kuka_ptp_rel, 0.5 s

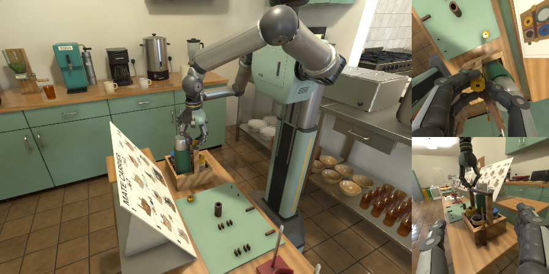R joints -21 36 13 111 -53 28 115, 448 -199 188, 50 87 -3, 87 -50 -1, 126, tips 0 -75 145, 23 74 147, 0 74 147, -23 74 147. L joints 119 14 -128 94 -58 26 -39, 555 84 233, 0 0 -100, 88 -47 0, 23, tips 0 17 144, 23 -9 143, 0 -24 147, -23 -8 142. Torso joints 773. Base. Camera 851 810 682, -38 -79 -48, -90 43 0

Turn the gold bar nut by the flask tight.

R: PTP_REL {A1 0.14, A2 0.01, A3 -0.06, A4 0.00, A5 -0.01, A6 -0.11, A7 0.12}
L: PTP_REL {A1 0.43, A2 0.02, A3 -0.57, A4 0.38, A5 0.93, A6 0.36, A7 -54.35}
L: GRIP(7.9)
L: SET_thumb({thumb_x 0.0, thumb_y 5.5, thumb_z 4.5})
L: SET_index({index_x 0.0, index_y -1.6, index_z 1.2})
L: SET_middle({middle_x 0.0, middle_y -3.7, middle_z 2.0})
L: SET_ring({ring_x 0.0, ring_y -1.8, ring_z 1.3})
